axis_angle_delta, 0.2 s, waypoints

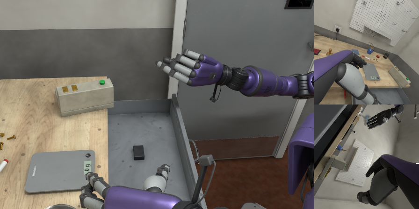R 796 51 1076, 95 25 18, -30 88 36, 50, tips 26 29 218, 26 134 219, 11 76 130, -17 70 116, -37 68 105. L 502 608 1103, 62 -61 -49, -67 -74 7, 168, tips 26 19 216, 37 -182 218, 7 -183 219, -22 -184 213, -49 -181 180. Camera 117 1032 1817, 45 -63 -63, -79 -61 5

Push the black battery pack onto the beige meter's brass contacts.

right position: 0.5 1.0 -1.7; rotation: 0.17 0.95 0.27 9.3; gripper: 5.0; thumb: 0.0 0.0 0.0; index: 0.0 0.0 0.0; middle: 0.0 0.0 0.0; ring: 0.0 0.0 0.0; little: 0.0 0.0 0.0
left position: 0.0 0.0 0.0; rotation: 0.04 0.52 -0.85 0.1
